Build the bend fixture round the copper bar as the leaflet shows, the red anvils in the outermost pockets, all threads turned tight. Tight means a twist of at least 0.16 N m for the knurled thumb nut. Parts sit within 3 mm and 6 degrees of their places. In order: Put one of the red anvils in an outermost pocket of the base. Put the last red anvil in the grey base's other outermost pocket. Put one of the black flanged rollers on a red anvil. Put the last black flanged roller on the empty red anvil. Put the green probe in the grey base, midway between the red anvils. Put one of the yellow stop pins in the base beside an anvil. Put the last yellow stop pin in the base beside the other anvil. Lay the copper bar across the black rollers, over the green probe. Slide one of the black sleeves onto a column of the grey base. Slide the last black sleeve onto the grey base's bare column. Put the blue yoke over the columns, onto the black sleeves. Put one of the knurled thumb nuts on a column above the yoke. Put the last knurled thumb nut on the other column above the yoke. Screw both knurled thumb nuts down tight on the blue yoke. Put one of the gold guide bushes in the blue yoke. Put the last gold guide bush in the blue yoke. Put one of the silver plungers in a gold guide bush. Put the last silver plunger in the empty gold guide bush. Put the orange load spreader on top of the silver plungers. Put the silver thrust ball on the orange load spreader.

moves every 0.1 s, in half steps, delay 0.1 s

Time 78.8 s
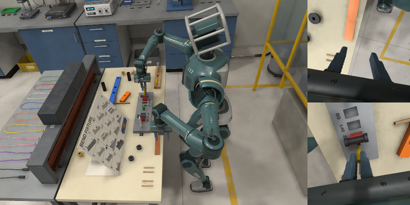C542 R460750560500600499400500506009e494682627 L491745445499600500600501497050e544694392

R500502500
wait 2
R500506500
R500512500
R500514500
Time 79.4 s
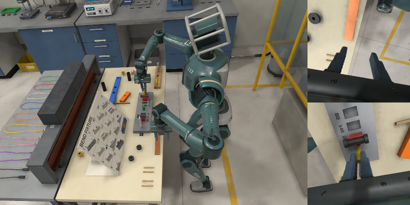C542 R460751560500600499400500506009e494683627 L491745445499600500600501497050e544694392

R500512500502500501500
R500514500
R501514498
R500512500
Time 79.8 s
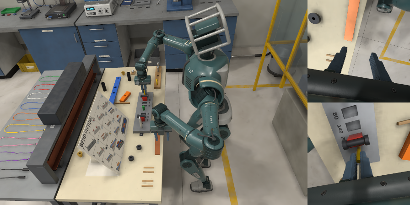C542 R460754560499600499400499506009e493684626 L491745445499600500600501497050e544694392

R500510500
R500506500
hold
hold
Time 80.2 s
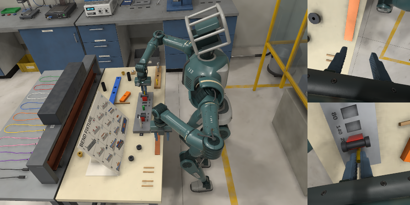C542 R460756560499600499400499506009e493685626 L491745445499600500600501497050e544694392

R500500500500500500515
hold
hold
hold
R500494500
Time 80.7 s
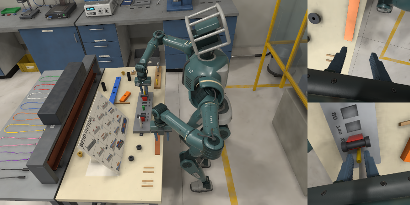C542 R460756560499600499400499506024e493685626 L491745445499600500600501497050e544694392

R500480500
R500460500
R502444501
R507432511500500500506
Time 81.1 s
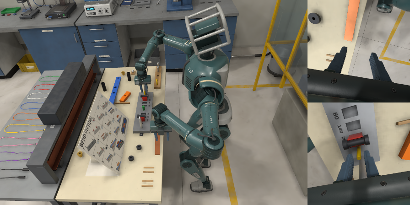C542 R461750560499600499400499506024e494681627 L491745445499600500600501497050e544694392

R514418524
R526424547
R539446569
R549470582
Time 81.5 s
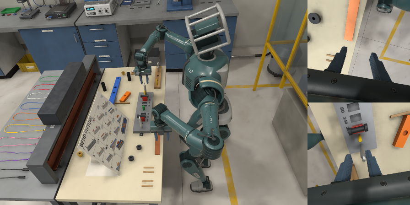C542 R465734568498600499400499506030e503676636 L491745444499600500600501497050e544694392

R552488588498500499500e580506569
R553506589e587516567
R550522586e588526560
R543544573501498498500
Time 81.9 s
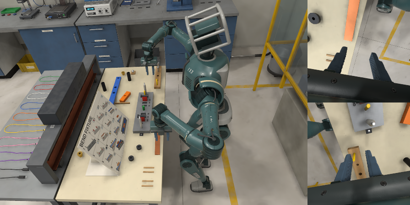C542 R476733587498600499400499506030e522679651 L491745445499600500600501497050e544694392

R533568554
R520572532
R508554515
R502532504
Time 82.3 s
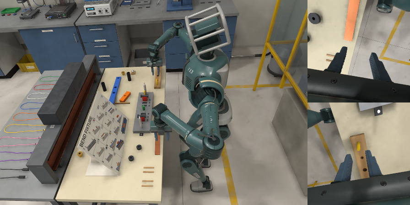C542 R482746598499600499400499505030e530686656 L491745445499600500600501497050e544694392

hold
R500502500
hold
hold
R500508500
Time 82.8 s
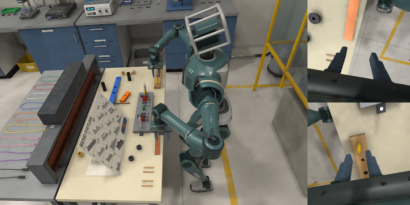C542 R482749598499600499400499506030e530687656 L491745445499600500600501497050e544694392

R500520500
R500536500498502499500
R500544500
R500538500
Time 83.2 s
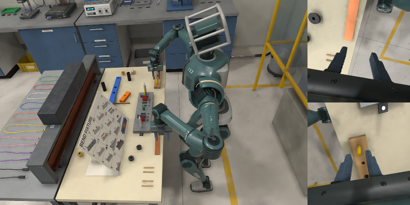C542 R482756598500600499400500506030e530689656 L491745445499600500600501497050e544694392

R502526501
R500512500
hold
R500500500
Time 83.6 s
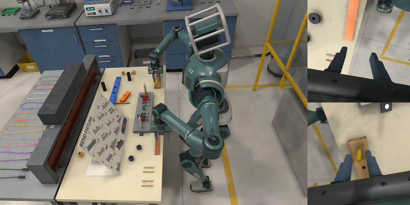C542 R482759598500600499400500507030e529690656 L491745445499600500600501497050e544694392

R500500500499500502470
hold
hold
hold
hold
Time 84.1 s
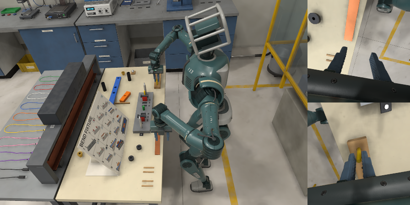C542 R482759598499600498400499507009e530690656 L491745445499600500600501497050e544694392

hold
R500498500
R500484500
R500468500
R500452500
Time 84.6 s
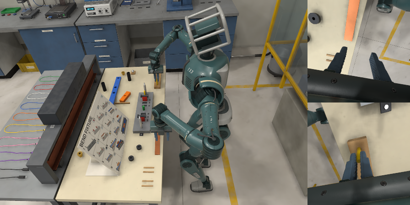C542 R482757598499600498400499507009e530689656 L491745445499600500600501497050e544694392

R498440496e500476497
R494424482
R491416464
R484432438501500498500
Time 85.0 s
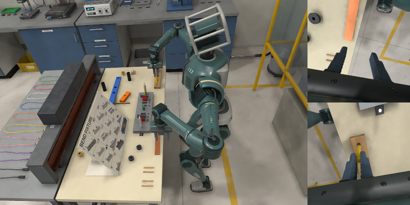C542 R482742595499600498400499506009e528683655 L491745445499600500600501497050e544694392

R477456415
R474478400e411464438
R474494397e414470431
R474500397e418480424
